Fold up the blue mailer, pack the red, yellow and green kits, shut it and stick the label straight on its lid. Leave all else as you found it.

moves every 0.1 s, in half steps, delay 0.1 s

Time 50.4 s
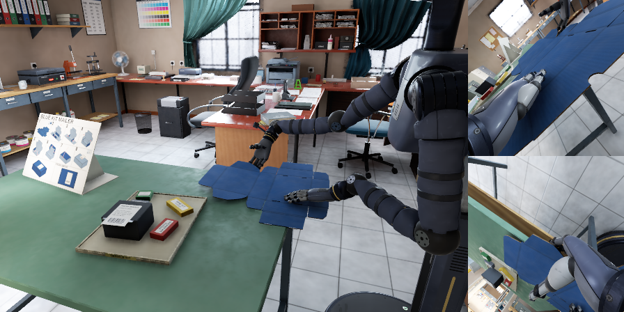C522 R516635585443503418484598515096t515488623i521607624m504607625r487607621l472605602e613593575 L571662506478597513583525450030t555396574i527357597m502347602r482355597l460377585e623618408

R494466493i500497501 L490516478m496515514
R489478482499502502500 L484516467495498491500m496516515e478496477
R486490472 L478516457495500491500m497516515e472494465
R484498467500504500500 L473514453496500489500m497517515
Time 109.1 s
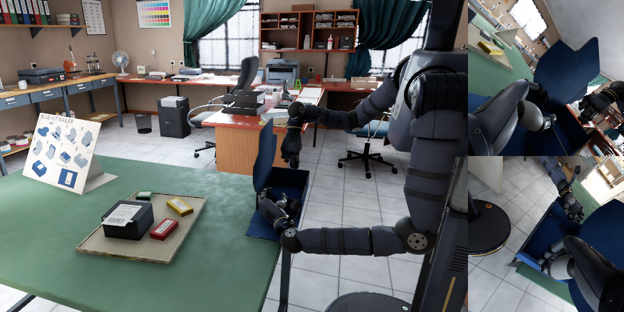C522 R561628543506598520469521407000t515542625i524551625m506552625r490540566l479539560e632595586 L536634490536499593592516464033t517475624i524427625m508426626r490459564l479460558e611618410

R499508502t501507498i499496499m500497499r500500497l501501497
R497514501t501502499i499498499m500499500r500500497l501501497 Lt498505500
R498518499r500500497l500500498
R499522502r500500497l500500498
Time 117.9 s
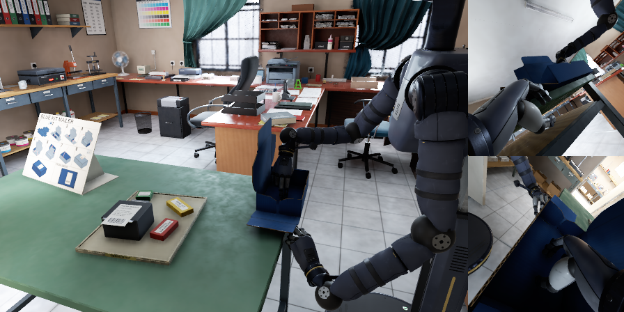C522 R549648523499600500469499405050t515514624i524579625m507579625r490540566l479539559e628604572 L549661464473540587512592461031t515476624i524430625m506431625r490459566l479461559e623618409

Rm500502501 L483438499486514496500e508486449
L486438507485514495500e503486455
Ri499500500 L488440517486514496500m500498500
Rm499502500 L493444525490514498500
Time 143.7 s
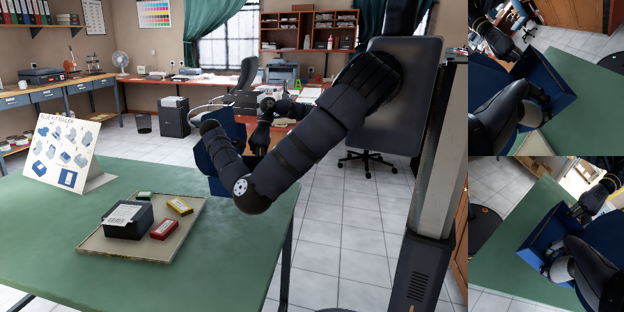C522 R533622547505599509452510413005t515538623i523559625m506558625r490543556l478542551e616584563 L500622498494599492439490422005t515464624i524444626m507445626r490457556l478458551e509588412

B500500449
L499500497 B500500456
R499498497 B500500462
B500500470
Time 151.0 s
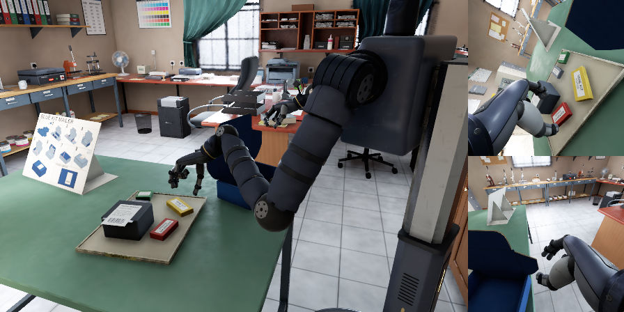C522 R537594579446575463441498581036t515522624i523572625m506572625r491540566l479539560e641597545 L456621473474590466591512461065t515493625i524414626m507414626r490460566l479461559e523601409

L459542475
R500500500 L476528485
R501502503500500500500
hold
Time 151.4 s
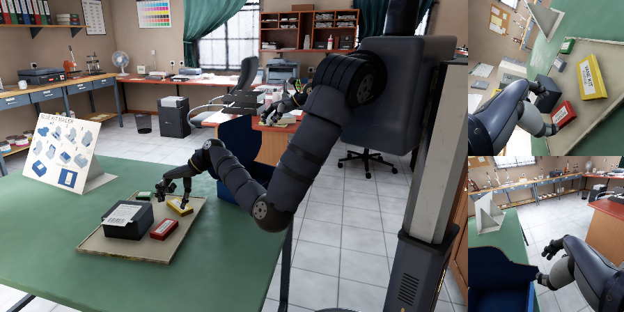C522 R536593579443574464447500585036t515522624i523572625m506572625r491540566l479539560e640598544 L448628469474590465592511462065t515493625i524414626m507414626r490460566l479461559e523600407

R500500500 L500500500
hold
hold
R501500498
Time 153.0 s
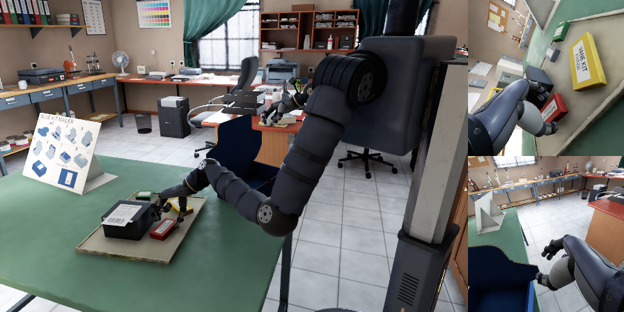C522 R536593579443574464447500585036t515522624i523572625m506572625r491540566l479539560e640598544 L445644463475590465592511462057t515489625i524417626m507418626r490460566l479461559e525600404

L499506497t500496500i500505500m500506500
L498504499t500496500i500505500m500506500
Lt500496500i500505500m500500499
L500502500t500501500i500505500
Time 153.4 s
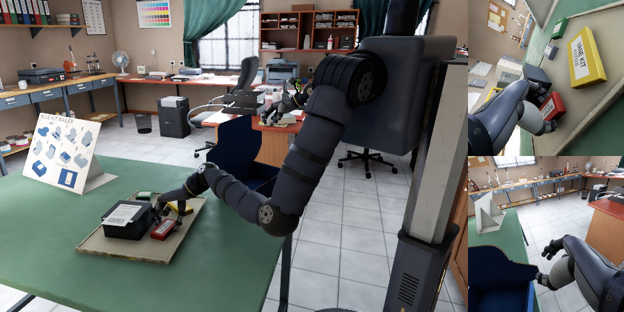C522 R536593579443574464447500585036t515522624i523572625m506572625r491540566l479539560e640598544 L444645462474590465592512462048t515486625i524423626m506424626r490460566l479461559e525600404

L501500498t500498500i500501500m500503500
L500496500t501493499i500503499m500506499r500500499l500500499
L503478503t501487498i500504499m500507499r500500497l500500497
L507456510t501487498i499505499
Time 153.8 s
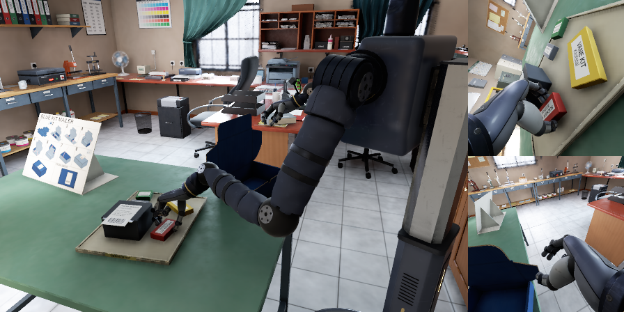C522 R536593579443574464447500585036t515522624i523572625m506572625r491540566l479539560e640598544 L444643462474590465592512462045t515485624i524424625m507426625r490460565l479460558e525600404

L515432520t500487498i499507499m500506499r500500497l501500497e487496505
L526418534i499508499r500500497l501499498e485496513
L538414541500508500500l501499498
L547422541500520500500t501489499r500500497l500500498
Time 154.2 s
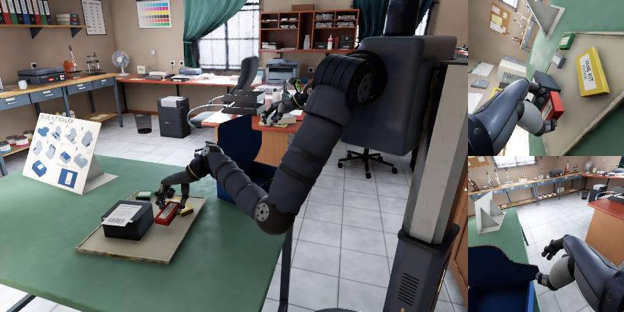C522 R536593579443574464447500585036t515522624i523572625m506572625r491540566l479539560e640598544 L450627469473590466591512460044t515484624i524424625m507427625r490460561l479460555e523600406

L560438536500538500500
R501498498 L572456530500554500500r500499497l500500498
L581476524500562500500
L588490520500564500500
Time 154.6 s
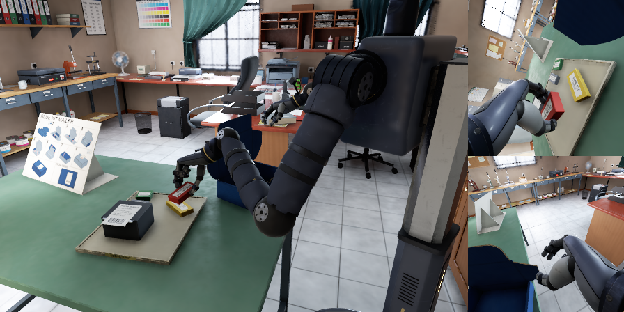C522 R536593579443574464447500585036t515522624i523572625m506572625r491540566l479539560e640598544 L464617476463590477572512431044t515484624i524424625m507427625r491459558l479460553e523597396

L589498521500564500500r499499499l500499498
L589500523501566498500
L584502527501566498500
L577502535501566498500r500499499
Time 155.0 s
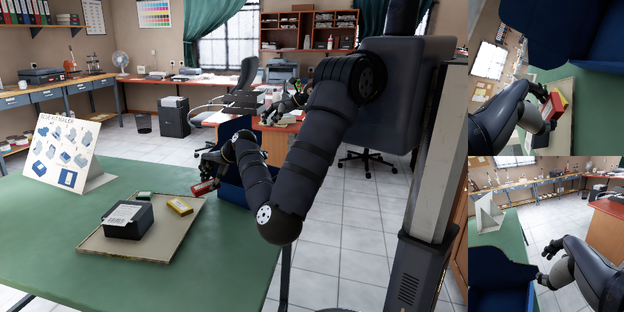C522 R536593579443574464447500585036t515522624i523572625m506572625r491540566l479539560e640598544 L482616482456590497532512406044t515484624i524424625m507427625r490459557l478459551e522590382

L563506550501564498500
L553506563501564498500
L547508572500566500500
L543506574500566500500
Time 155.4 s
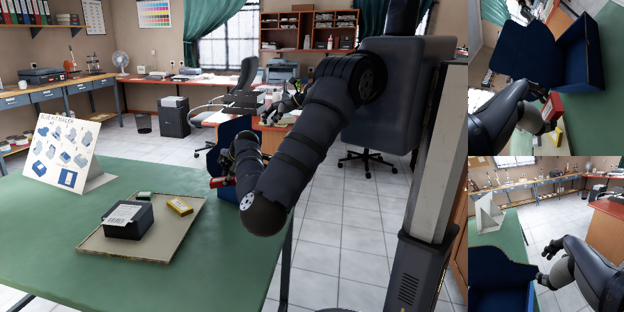C522 R536593579443574464447500585036t515522624i523572625m506572625r491540566l479539560e640598544 L495618495459590517485512402044t515484624i524424625m507427625r490458556l478459551e511583384

L543506574501564498500
L542510572501562498500
L538520572501550498500
L532532569501534498500
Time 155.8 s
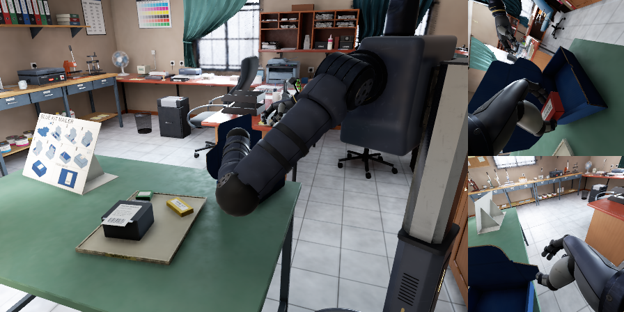C522 R536593579443574464447500585036t515522624i523572625m506572625r491540566l479539560e640598544 L504620510470590532446511417044t515484624i524424625m507427625r490458556l478459551e501580397

L525536555501518498500
L517532536
L508518517
Lt502488499r500499499l500499500
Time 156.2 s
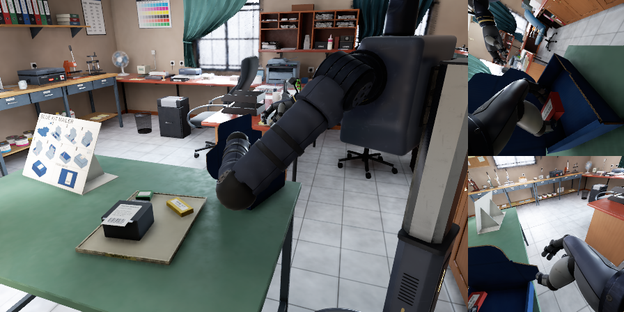C522 R536593579443574464447500585036t515522624i523572625m506572625r491540566l479539560e640598544 L509627519473590534439512421044t515484624i524424625m507427625r490458556l478459551e502584406

L500500500
hold
L500502500
L500516500
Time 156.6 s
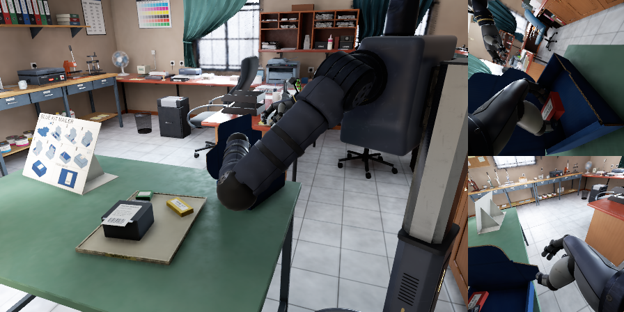C522 R536593579443574464447500585036t515522624i523572625m506572625r491540566l479539560e640598544 L508627519474590534439512421044t516484625i524424625m507427625r490457556l478458551e502585406

L500534500
L503556499
L501570498
L500568500
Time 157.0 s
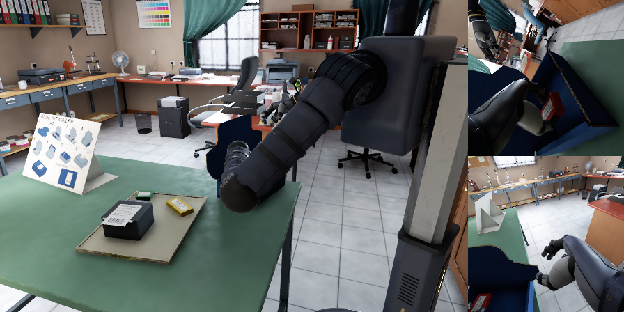C522 R536593579443574464447500585036t515522624i523572625m506572625r491540566l479539560e640598544 L509638519474590534440512421044t516484625i524424625m507427625r490457556l478458551e504587407

L500556500502500501500
L501538498
L501522498t500491499i499506499m500503499
L500510500t500497500i500502500m500501500
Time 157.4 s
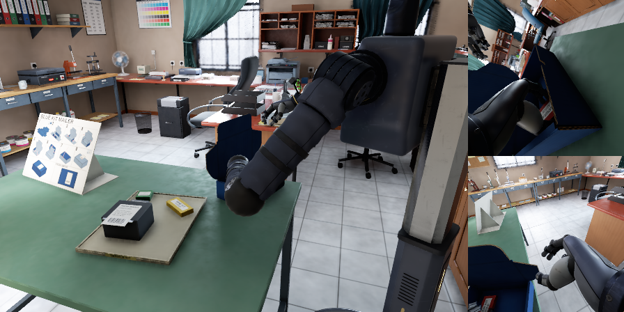C522 R536593579443574464447500585036t515522624i523572625m506572625r491540566l479539560e640598544 L509646519473590535439513421044t516485625i524424625m506427624r490457556l478458551e506589407

Lt500501500i500499500m500499501
Lt500502500i500497500m500497501
Lt500503500i500496500m500495501
hold
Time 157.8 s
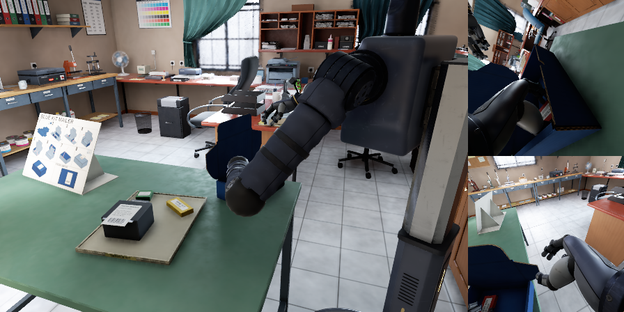C522 R536593579443574464447500585036t515522624i523572625m506572625r491540566l479539560e640598544 L509646519473590536439513422049t515487625i524422626m506426624r490457556l478458551e506589407

Lt500501500m501496501
Lm501497501
hold
Li500501500
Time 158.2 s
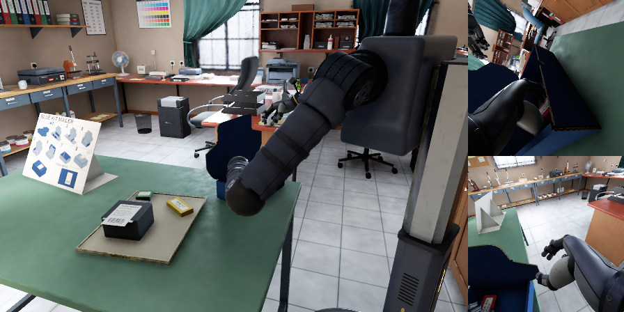C522 R536593579443574464447500585036t515522624i523572625m506572625r491540566l479539560e640598544 L509646519473590535439513421053t515488625i524419626m506423625r490457556l478458551e506589407

Li500502500
hold
Lm501498502
hold
Li499503500
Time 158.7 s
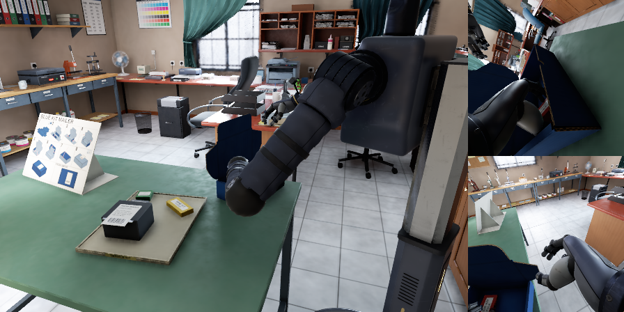C522 R536593579443574464447500585036t515522624i523572625m506572625r491540566l479539560e640598544 L509646519473590535440513421053t515488625i524419626m507422625r490457556l478458551e506589407

Li499503499
L499496497i499504499
L499482497
L497454497i500501500m500498500r500501501l500501501
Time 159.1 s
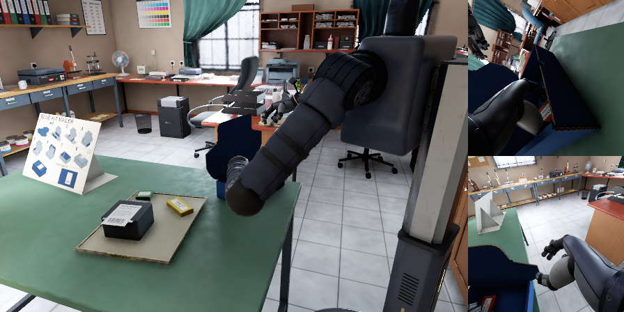C522 R536593579443574464447500585036t515522624i523572625m506572625r491540566l479539560e640598544 L509645519473590535440513421052t515488625i523422625m507421626r490457556l478458551e506589407

L499422493t500499500i500499501m499499499r500501502
L493408477498502499500t500506500i500491501m499492499r500502506l500501504
L480410456495504498500i500491500r500501504l501503505
L463424435493508497500l501502506
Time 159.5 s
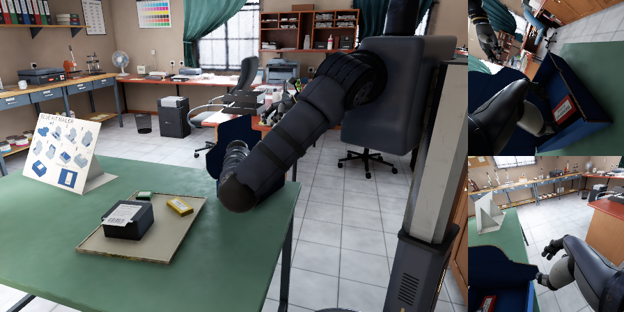C522 R536593579443574464447500585036t515522624i523572625m506572625r491540566l479539560e640598544 L507627514474591534439512422063t515492625i524415626m506414626r490459560l478460554e500582402

L449442418489510495500r500502503e467430437
L439460407486512496500r500502503l500499503
L434474402486512496500r500501503l500500502
L429484411488512497500r500500502
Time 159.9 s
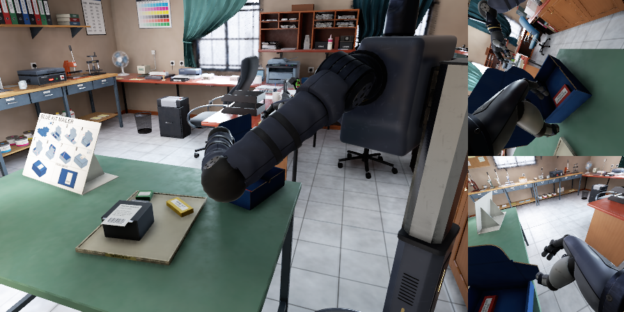C522 R536593579443574464447500585036t515522624i523572625m506572625r491540566l479539560e640598544 L495618495479594528433507426067t515494625i524413625m506413625r490461564l478461559e495566388

L421492423488512497500
L409496450486512496500t500499500r500499501
L395496485486512496500r500499501
L390500514488510497500
